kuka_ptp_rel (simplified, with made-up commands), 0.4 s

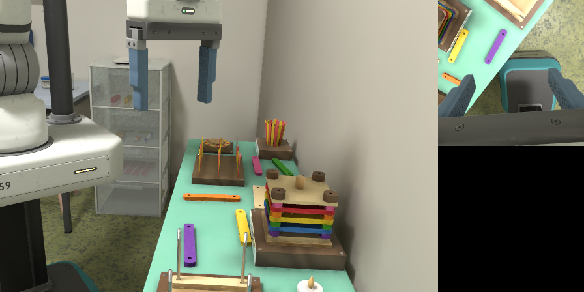R joints -15 12 107 0 61 12, 502 121 939, -1 0 -100, 5 -100 0, 90. Torso joints 357. Camera 932 -148 1040, -74 60 -31, 61 79 5

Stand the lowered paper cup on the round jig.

PTP_REL {A1 7.44, A2 12.01, A3 -10.55, A4 0.33, A5 -1.42, A6 -9.75}
